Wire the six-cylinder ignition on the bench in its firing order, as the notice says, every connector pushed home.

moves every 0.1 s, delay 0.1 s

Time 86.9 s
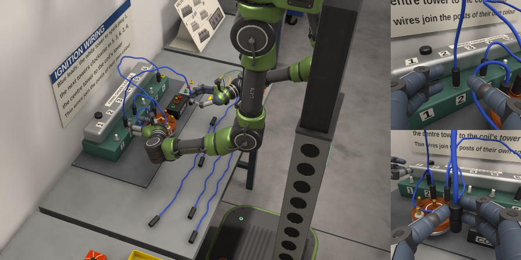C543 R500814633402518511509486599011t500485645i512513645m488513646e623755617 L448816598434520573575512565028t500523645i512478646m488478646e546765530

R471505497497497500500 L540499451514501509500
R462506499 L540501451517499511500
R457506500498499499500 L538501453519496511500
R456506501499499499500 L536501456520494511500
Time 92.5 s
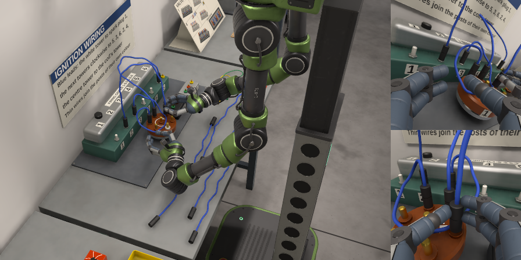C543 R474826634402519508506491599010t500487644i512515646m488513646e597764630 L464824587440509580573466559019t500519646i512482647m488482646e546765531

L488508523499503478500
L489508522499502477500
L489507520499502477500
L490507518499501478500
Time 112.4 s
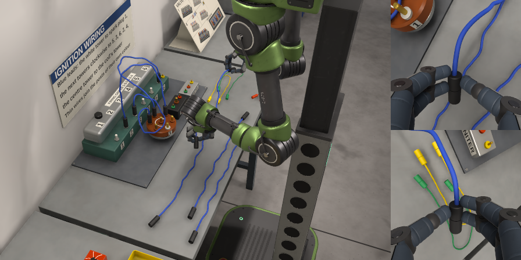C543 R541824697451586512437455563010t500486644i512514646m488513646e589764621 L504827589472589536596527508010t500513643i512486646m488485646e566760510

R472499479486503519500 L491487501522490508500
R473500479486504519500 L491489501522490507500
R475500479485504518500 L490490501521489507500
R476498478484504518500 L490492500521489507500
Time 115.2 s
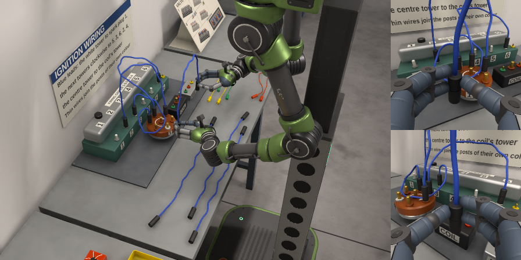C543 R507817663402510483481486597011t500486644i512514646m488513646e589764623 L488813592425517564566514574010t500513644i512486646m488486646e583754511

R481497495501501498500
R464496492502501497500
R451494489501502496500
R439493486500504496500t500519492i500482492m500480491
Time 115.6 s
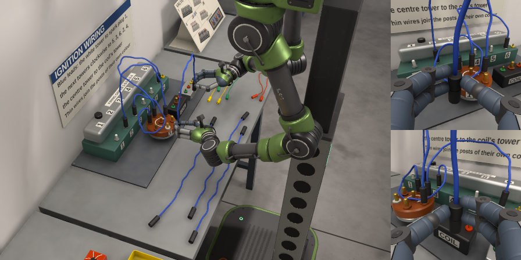C543 R502817661402512483482485597011t500486644i512514646m488513646e590764623 L488813592425517564566514574010t500513644i512486646m488486646e583754511

R434492484498505495500t500521490i500480490m500478489
R435494485497506496500t500524488i500478489m500476488
R439496487497505497500t500526487i500478489m500475487
R445500490
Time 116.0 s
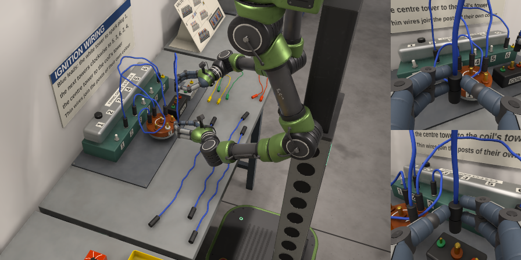C543 R482815657402516488485487598010t500485644i512513645m488512646e590764628 L488813592425517564566514574010t500513644i512486646m488486646e583754511

R449502492i500478489
R453505494
R454505494
R455505494
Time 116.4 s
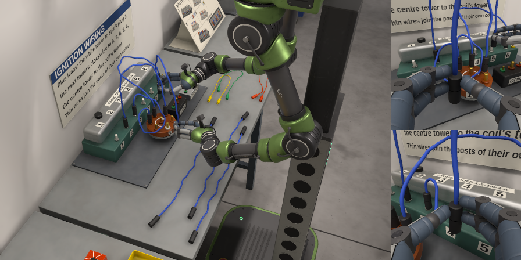C543 R465815655402517490488489599010t500486644i512513645m488512646e582765635 L488813592425517564566514574010t500513644i512486646m488486646e583754511

R458505495
R468507496
R479507497
R489506498t500523489i500479490m500477488
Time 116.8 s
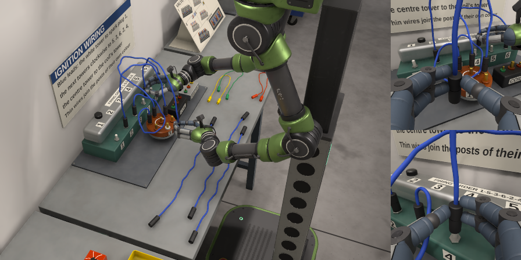C543 R451818653402517490488489599010t500486644i512513645m488512646e570764641 L488813592425517564566514574010t500513644i512486646m488486646e583754511

Rt500517493i500484493m500481491
Rm500482492
Lt500485494i500518492
hold
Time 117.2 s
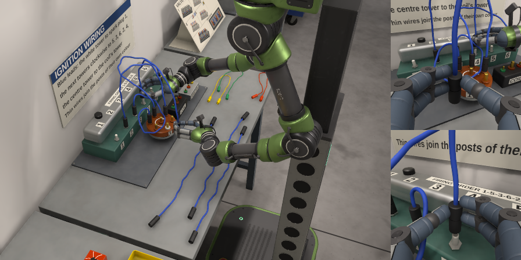C543 R448819653402518490488489599010t500485644i512513645m488512646e567763642 L488813592425517564566514574010t500513644i512486646m488486646e583754511

hold
hold
hold
hold
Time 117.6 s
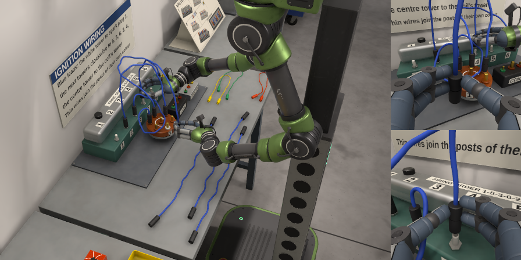C543 R448819653402518490488489599010t500485644i512513645m488512646e567763642 L488813592425517564566514574011t500514644i512487646m488486645e583754511

R502503500
R503506500
R503508501
R502508500t500520490i500486494m500484493
R502507500500500499500
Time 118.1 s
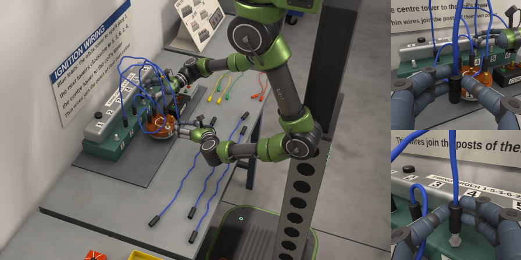C543 R449821653402518490488489599010t500485644i512513645m488512646e566763643 L488813592425517564566514574011t500514644i512487646m488486645e583754511

R502507500
R501507500
R501508499
R501510499
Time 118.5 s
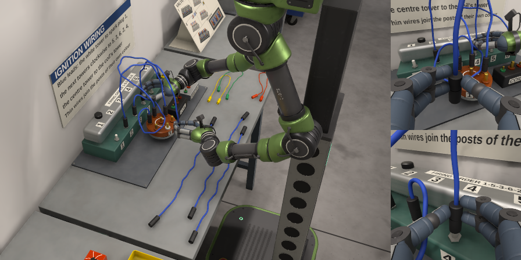C543 R449823653402518490488489599010t500486644i512514646m488513646e565762643 L488813592425517564566514574011t500514644i512487646m488486645e583754511

R502511499
R502512500t500522489i500483492m500481491
R502513500t500524487i500480491m500478490
R502514500t500527485i500478490m500476488
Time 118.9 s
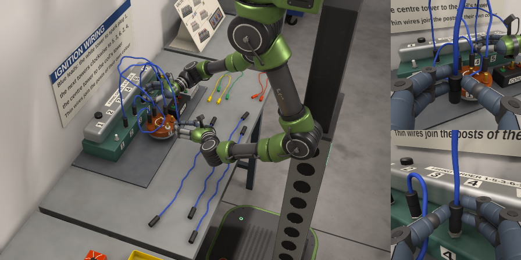C543 R449826653402518490488489599010t500486644i512514646m488513646e562762645 L488813592425517564566514574011t500514644i512487646m488486645e583754511

R501513500
R502511500
R502510500
R502507500500501498500
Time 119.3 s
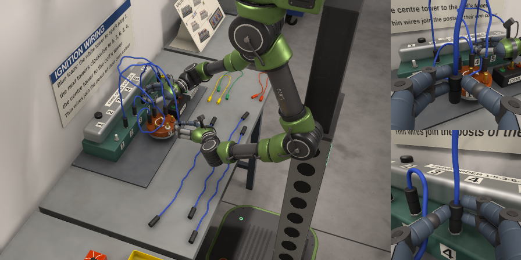C543 R449828653402517490488488599010t500486644i512514646m488513646e559761646 L489813591425517564566514574011t500514644i512487646m488486645e583754511

R501504500
R501500500
R501498500
R501497500
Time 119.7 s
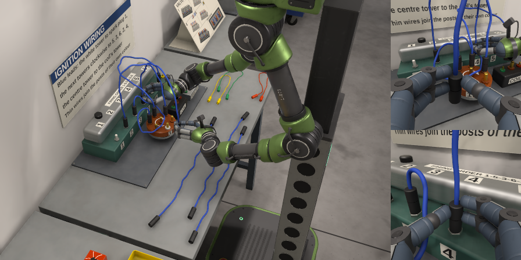C543 R449827653402517491488488599010t500486644i512514646m488513646e561761645 L488813591425517564566514574011t500514644i512487646m488486645e583754511

hold
hold
Rt500522489i500482492m500480491
Rt500521489i500483492m500481491
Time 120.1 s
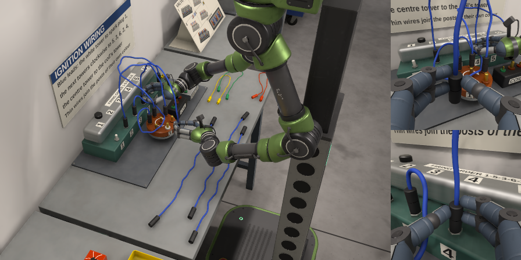C543 R449827653402519491488489599010t500486644i512513646m488513646e562762645 L488813592425517564566514574011t500514644i512487646m488486645e583754511

Rt500524487i500481491m500478489
Rt500527485i500478490m500476488
hold
Rt500525487i500480491m500478489
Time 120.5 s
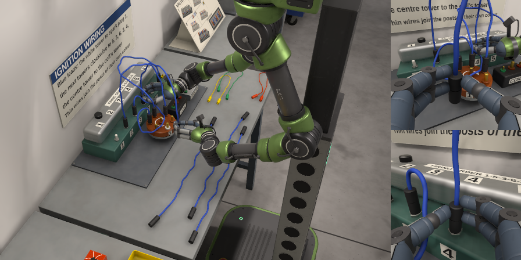C543 R449827653402519491488489599010t500486644i512513646m488513646e562762645 L488813592425517564566514574011t500514644i512487646m488486645e583754511

Rt500514493i500489495m500488494
R501499499t500499500i500502500m500502499
Rt500491502i500508501m500509500
Rt500490502i500509501m500509500
Rt500490502m500508501
Rt500493501i500503500m500503500
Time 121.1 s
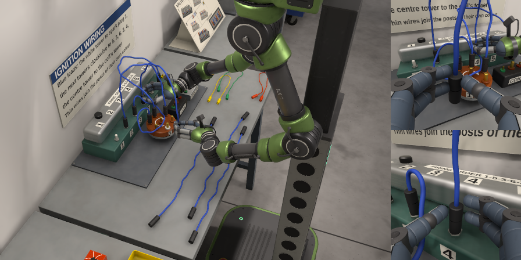C543 R449827653402518491489489599023t500480645i512519646m488519646e562762645 L488813592425517564566514574011t500514644i512487646m488486645e583754511

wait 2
Rt500499500
R501499499t500501500
hold
R501499499t500502500
hold
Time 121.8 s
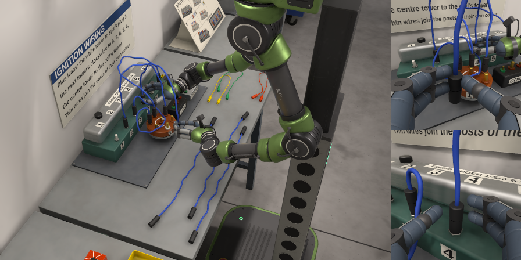C543 R449827653402518491488489599030t500475646i512522646m488522646e562762645 L488813592425517564566514574011t500514644i512487646m488486645e583754511

R502498499t500501500
R504493500t500501500
R507487500 Lt500483493
R509483500
R512480500 L502499501499500500500
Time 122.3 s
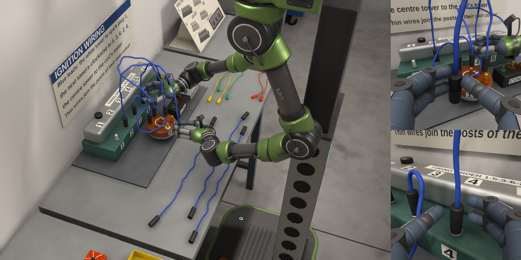C543 R450825653402519491489489599029t500477646i512522646m488522646e564762643 L488813592425517564566514574011t500514644i512487646m488486645e583754511

R519479501 L503500505497500500500
R525481502 L504500512494499499500
R530485503 L507501521491497498500
R533489503 L509501528489495497500
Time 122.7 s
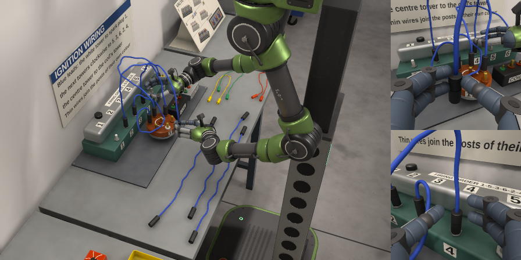C543 R455819653402519491488489599029t500477646i512522646m488522646e573764640 L488813593425519563566516574011t500514644i512487646m488486645e582754509

R534492504 L510501533491492498500t500482492i500519491
R536493504 L510500536495488499500
R538493504 L511504536498485500500t500483492i500518491m500514494
R544494506499500503500 L512504536503482501500t500480491i500520490m500516493
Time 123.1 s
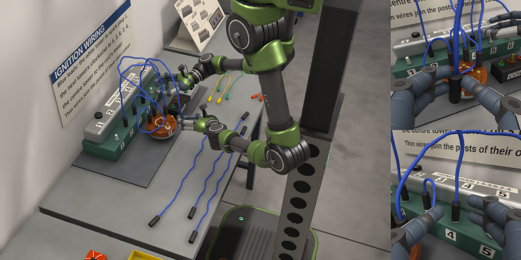C543 R465816654402519491488489599029t500477646i512522646m488522646e582765635 L491814603421528555561522577011t500514644i512487646m488486645e567755496

R551496508498499507500 L514502536509481502500t500483493i500518492m500514495
R556498510497500513500 L513499535514481502500t500480491i500520491m500516493
R558500511496501518500 L509499531516483502500t500483493i500518492m500514494
R557501510495503520500 L496501525513487501500
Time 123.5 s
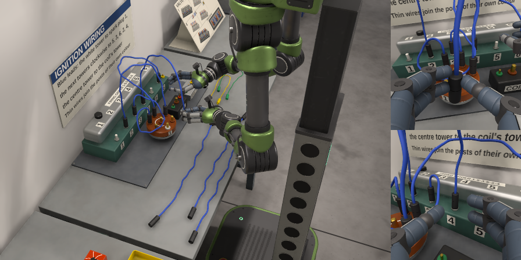C543 R481815657401513490488490599029t500477646i512522646m488522646e589764628 L494816614411523539544517588010t500514644i512487646m488486646e548760501

R554501509494505521500 L480502520508492501500
R548502508493506520500 L468503517504496500500
R542501507493507519500 L462504514
R534501506494506516500 L468507510
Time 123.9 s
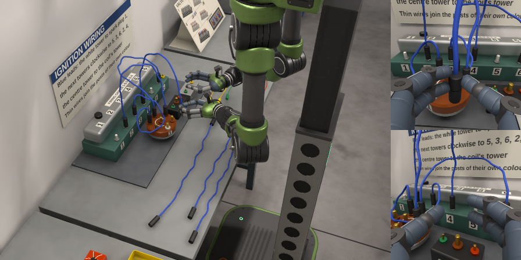C543 R498815660401491494494494600029t500477646i512522646m488522646e589764625 L490816622407518531533507594011t500514644i512487646m488486646e545763513

R525500505495505512500 L478508506
R516500503497504508500 L488507503
hold
hold
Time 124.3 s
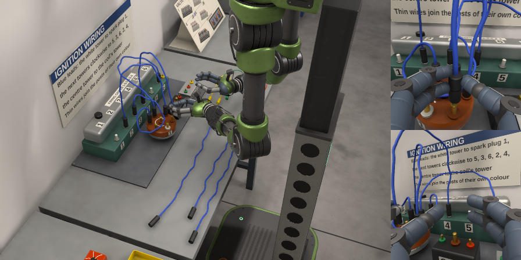C543 R507815662403476501501500600029t500477646i512522646m488522646e587764627 L481818624407519531533507594011t500514644i512487646m488486646e546764518

hold
hold
L501503499500500499500
L501507499
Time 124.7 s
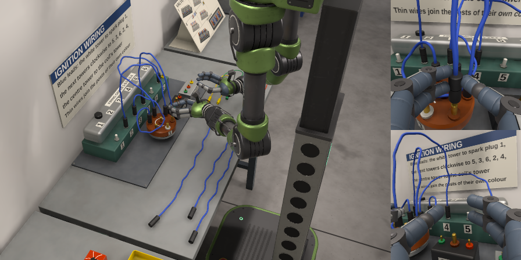C543 R508815662403474502502500600029t500477646i512522646m488522646e587765627 L481819624407519531533507594011t500514644i512487646m488486646e546764519

L501509499
L501509499500500499500
L501508499
L501507499
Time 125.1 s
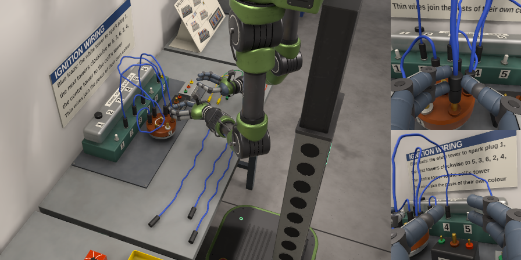C543 R508815662403474502502500600029t500477646i512522646m488522646e587765627 L481822624407520531533507594011t500514644i512487646m488486646e546764520

L501508499
L501508499
L501510499
L501512499t500480490i500520491m500516493
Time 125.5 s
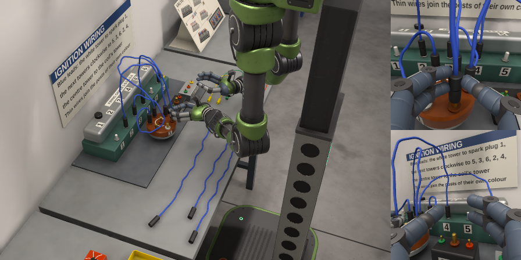C543 R508815662403474502502500600029t500477646i512522646m488522646e587765627 L481824624407520531533506594011t500514644i512487646m488486646e546764521

L501515499t500477488i500522489m500518492
L500514500t500474486i500524488m500521490
L501515499t500475487
L501516498t500474485i500522490
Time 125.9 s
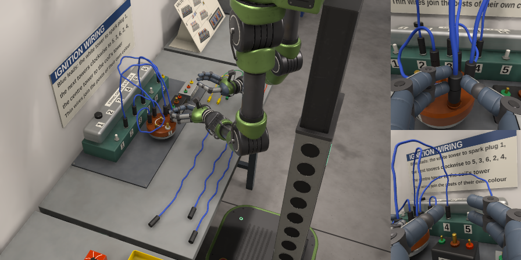C543 R508815662403474502502500600029t500477646i512522646m488522646e587764627 L481826625407518531532506594010t500513644i512486646m488486645e545764523

L500514499
hold
L501507499
L500504498
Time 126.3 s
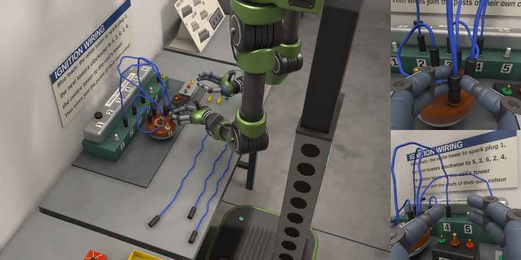C543 R509815662403474502502500600029t500477646i512522646m488522646e587764627 L481827625407518531532506594010t500513643i512486646m488486646e545764525

L500500499
L500498499
L500498499
L500498499
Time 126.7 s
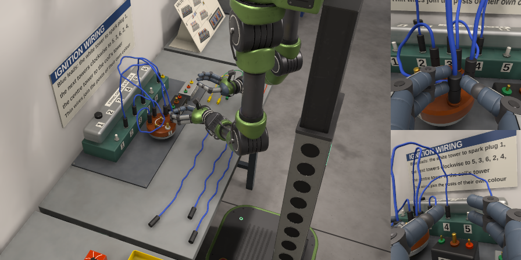C543 R508815662403474502502500600029t500477646i512522646m488522646e587765627 L481827624407520531533507594010t500513643i512486646m488486646e545765523

hold
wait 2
R499501498502498498500 Lt500486494i500512496m500511496
R498502496504497495500 Lt500501500i500501500m500501500
R496503494507495491500 Lt500501500i500499500m500499500
